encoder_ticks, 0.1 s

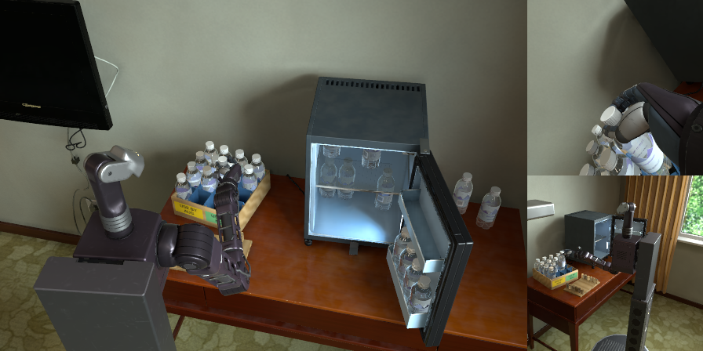R joints 19 12 -12 97 -6 -28 106, 638 -129 242, 76 65 -10, 65 -76 2, 23, tips 13 22 104, 20 59 105, 5 56 105, -9 36 47, -18 35 43. Torso joints 700. Base. Camera -762 -452 1425, 75 10 -66, 10 -99 -3
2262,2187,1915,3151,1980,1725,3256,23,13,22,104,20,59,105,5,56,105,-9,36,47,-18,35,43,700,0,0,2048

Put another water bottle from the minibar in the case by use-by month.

2272,2181,1909,3123,1976,1727,3249,9,16,40,99,19,49,103,5,48,102,-9,35,47,-18,35,43,700,0,0,2048
